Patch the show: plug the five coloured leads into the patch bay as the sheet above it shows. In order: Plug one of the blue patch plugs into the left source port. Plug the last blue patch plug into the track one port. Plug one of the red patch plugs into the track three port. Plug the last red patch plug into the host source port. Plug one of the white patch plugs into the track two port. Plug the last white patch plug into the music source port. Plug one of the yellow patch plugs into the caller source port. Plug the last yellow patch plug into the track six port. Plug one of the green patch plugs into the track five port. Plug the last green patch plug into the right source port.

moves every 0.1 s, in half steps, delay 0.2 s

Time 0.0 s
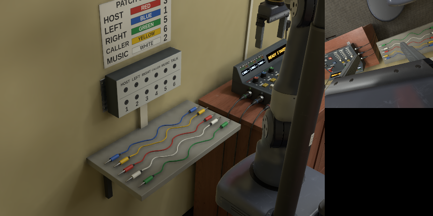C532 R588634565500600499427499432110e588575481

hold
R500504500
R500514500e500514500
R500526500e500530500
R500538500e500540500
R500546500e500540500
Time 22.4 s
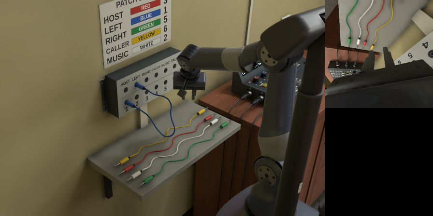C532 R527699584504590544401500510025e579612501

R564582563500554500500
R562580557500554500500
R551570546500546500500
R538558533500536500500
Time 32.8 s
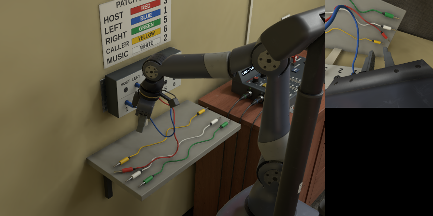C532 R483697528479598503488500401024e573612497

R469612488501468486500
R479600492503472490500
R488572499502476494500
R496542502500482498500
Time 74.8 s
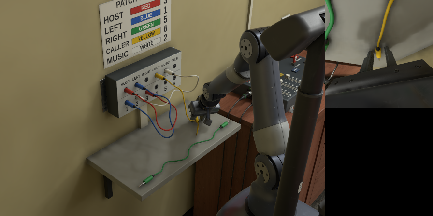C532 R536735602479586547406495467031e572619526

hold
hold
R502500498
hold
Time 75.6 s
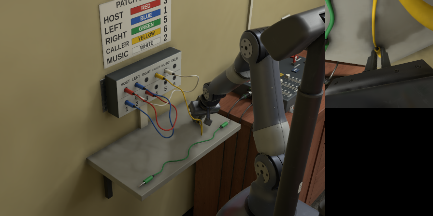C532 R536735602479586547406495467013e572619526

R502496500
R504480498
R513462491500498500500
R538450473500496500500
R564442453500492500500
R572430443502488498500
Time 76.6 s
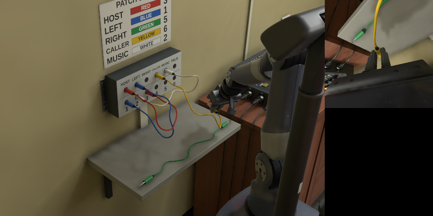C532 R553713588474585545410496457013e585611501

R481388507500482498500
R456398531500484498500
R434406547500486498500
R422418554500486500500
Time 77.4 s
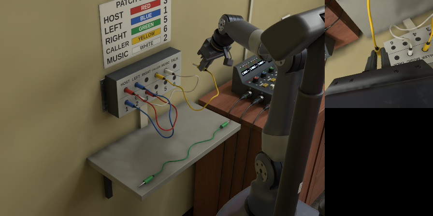C532 R536673597466586538424499435013e587611495

R471570486
R485570487500498502500
R490554493
R494532498
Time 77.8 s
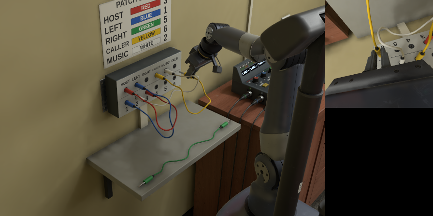C532 R526683596463586535431500427013e583611501

hold
hold
hold
R496498506500502500500
R487498513
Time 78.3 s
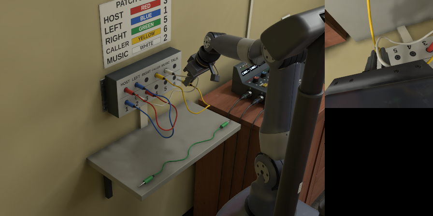C532 R525689595462586535432500427013e582612503

R483500519500502500500
R480500521
R476500522
R474500526
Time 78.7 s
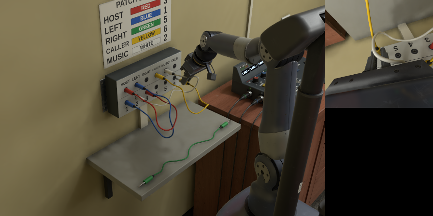C532 R522689598463586535431500428013e581612506

R472498528
R472498530
R474498528
hold
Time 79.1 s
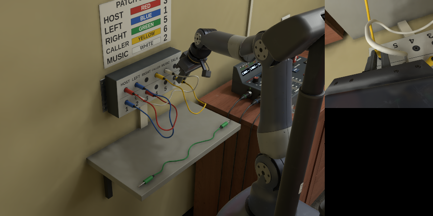C532 R518689601465587533431500428013e578613511

R493500510
R498500504
R500500504
hold
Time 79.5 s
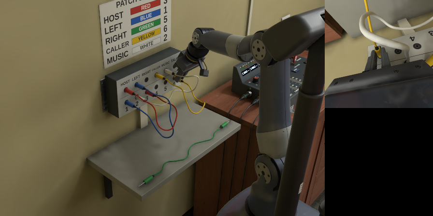C532 R517689603464587534431500428013e577614513

hold
R498500504504500502518
hold
hold
hold
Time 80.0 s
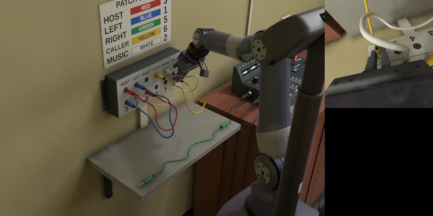C532 R516689603463586535431500428015e577614512

hold
hold
hold
hold
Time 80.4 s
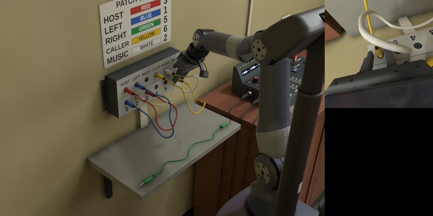C532 R516689603463586536431500428031e577614512

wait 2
R506486494
R513464489
R521442482
R526426474
R523424456498498500500
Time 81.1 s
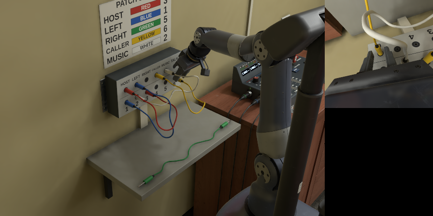C532 R517686602463586536431500428031e578613510

R513432433498494500500
R497450410498488498500
R480476390498482498500
R469496381498478498500
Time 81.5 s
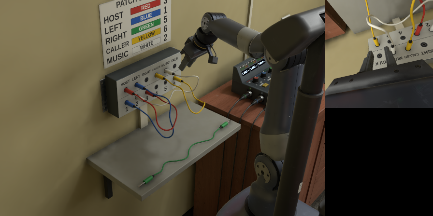C532 R522670593462586535432500426031e584611499

R465502377498478498500
R463506377498476496500
R461512377498472496500
R459520381498468496500
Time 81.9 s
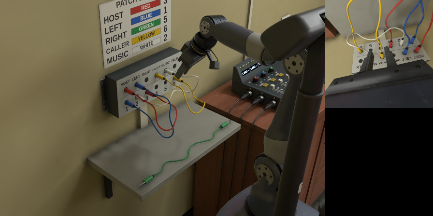C532 R516667567459587529444501417031e593611485

R454528384498464496500
R452540388498460496500
R452552390498456496500
R455564398498456494500
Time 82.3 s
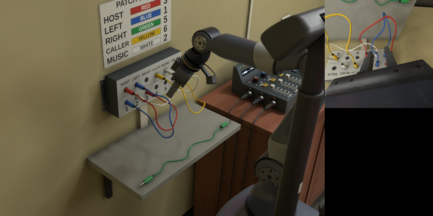C532 R508671541457588519464502407031e601612482

R459580407501454492500
R468596419501452492500
R479606434500452494500
R486614449502456494500
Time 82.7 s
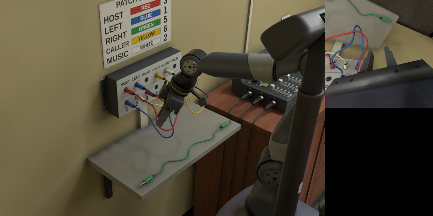C532 R498685519458590505496504400031e600611487

R493620459502458494500
R493614481502458494500
R487598507502458496500
R480578523502462498500
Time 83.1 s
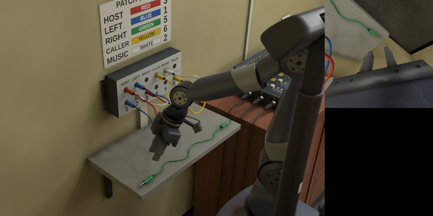C532 R495709507463592493530505405031e586611492

R480558531502468500500
R486534525500480500500
R495512514500492500500
hold
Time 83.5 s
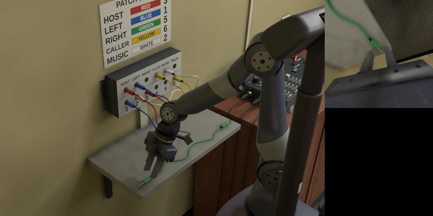C532 R491727510468593484555505417031e567613499

R502498500
hold
R504506500
R506518502
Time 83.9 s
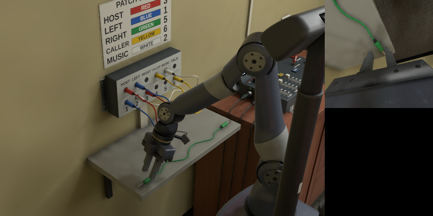C532 R490729512468593483558505419031e565614500

R506526502
R504526500
R502520500
R502510500
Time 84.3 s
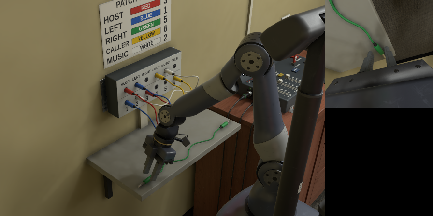C532 R491732512468593483558505419031e563615501

hold
hold
R502500500500500500469
hold
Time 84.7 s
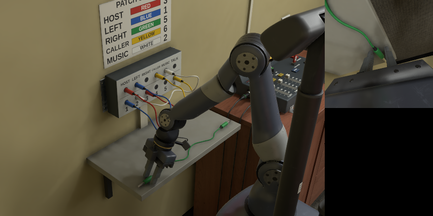C532 R491735512468593483558505419031e561616502

hold
hold
hold
hold
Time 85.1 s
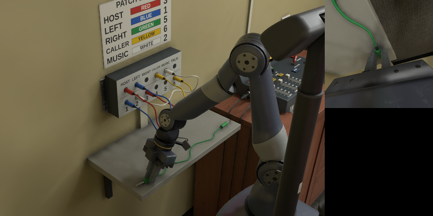C532 R491735512468593483558505419013e561616502

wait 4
R504488498
R509472493
R532466474
R566472447
R588466446498502500500
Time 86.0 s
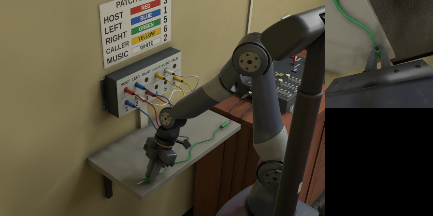C532 R492732511468593483558505419012e563615501

R596446473494508498500
R589424513490514493500
R575412548489520491500
R563406571489524491500
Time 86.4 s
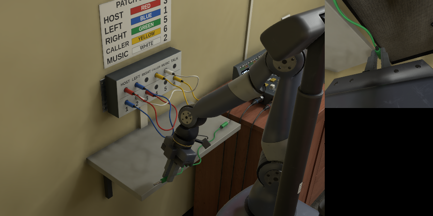C532 R509724502468593483556504417012e585611492

R558406581487528491500
R556408586483532491500
R555412590479536492500
R553414594477540492500
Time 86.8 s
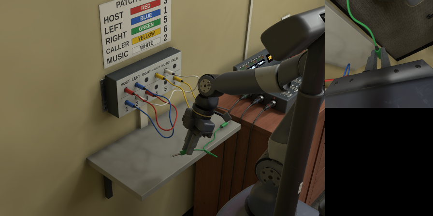C532 R523704515470593479541493409012e601612481

R551416600474544494500
R549420602472544496500
R548420606470546500500
R540426609470550502500
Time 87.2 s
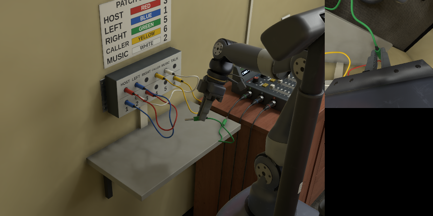C532 R534685535467590473513476404012e594611481

R530434616470552504500
R509448625469554508500
R482468629469554512500
R457490625473550514500
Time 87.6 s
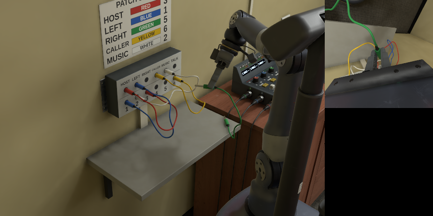C532 R542669558455583467479455413012e587611496

R437512620477546516500
R429534591483538515500
R432556555489528511500
R442572520493520508500
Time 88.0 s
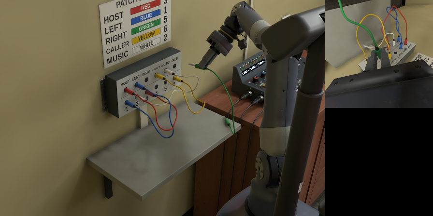C532 R534666584437572471456436437012e584615519

R457578489
R466572475
R468558474
R477538482
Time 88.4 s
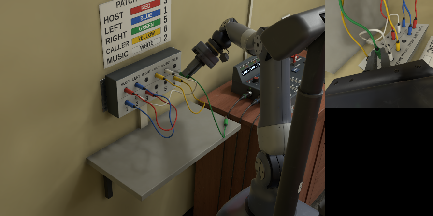C532 R521681590429566476451429448012e581617525

R490516493
hold
hold
hold
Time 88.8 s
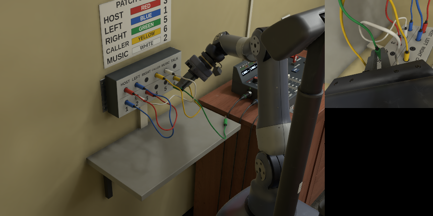C532 R516690586429567476451430448012e579618525

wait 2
R494496502500500502500
R487496507500500504500
R483498513
R481498519
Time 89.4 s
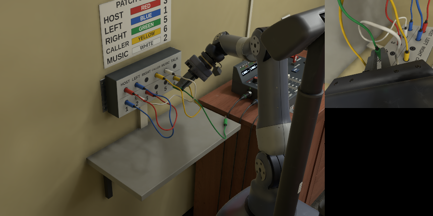C532 R515689586429566476452429448012e579618525

R476498522
R474498524
R472498526500502502500
R472498526
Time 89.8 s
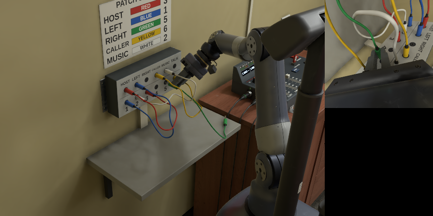C532 R511689590429566476452429448012e577620529

R478500520
hold
R491500507
R496500504
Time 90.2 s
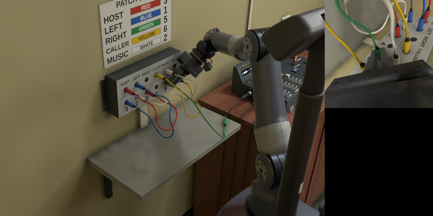C532 R508689593429566474452428449012e575622533

R498500502
hold
hold
R496500502502502500510
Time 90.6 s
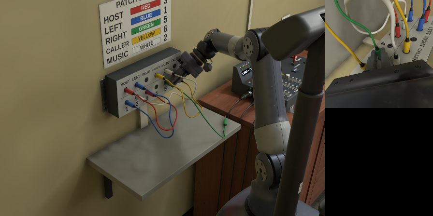C532 R508689593428565475452428449012e575622532

R496500502502502500507
hold
hold
hold
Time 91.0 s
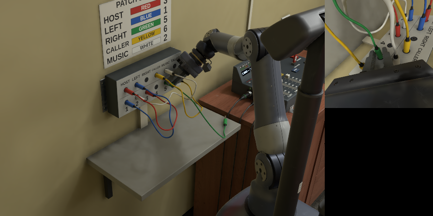C532 R507689593428565476452429449019e575621532

hold
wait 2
R512488505
R529470512
R549452520
